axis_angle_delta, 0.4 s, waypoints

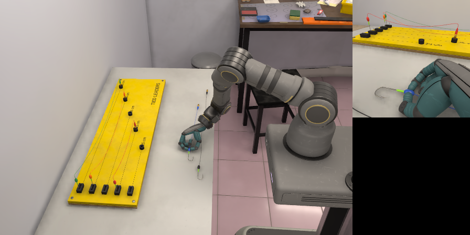R 448 -98 2, 5 69 -72, 100 -7 0, 0, tips 15 29 90, 16 47 91, 6 37 57. Base. Camera 364 853 935, 10 -77 -63, -99 -10 -4

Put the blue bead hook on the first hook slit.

position: 0.2 0.2 2.6; rotation: 0.68 -0.08 0.73 0.4; thumb: 0.0 0.3 -0.1; index: 0.0 -0.3 -0.1; middle: 0.0 0.1 -0.2
base: 0.0 0.0 0.0
